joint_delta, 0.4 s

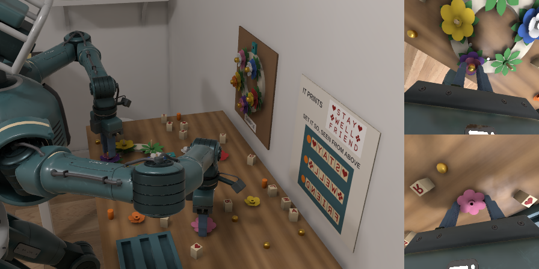R joints 108 55 -121 110 -85 72 -98, 426 -260 12, -1 0 -100, -51 -86 1, 58. L joints 97 42 -98 136 91 -84 108, 291 124 50, 0 0 -100, 25 -97 0, 24. Torso joints 268. Base. Camera 28 -1060 753, 39 79 -48, 90 -43 1

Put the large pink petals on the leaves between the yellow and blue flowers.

R549500504509539528503497 L529542526501547477463500 B500500500
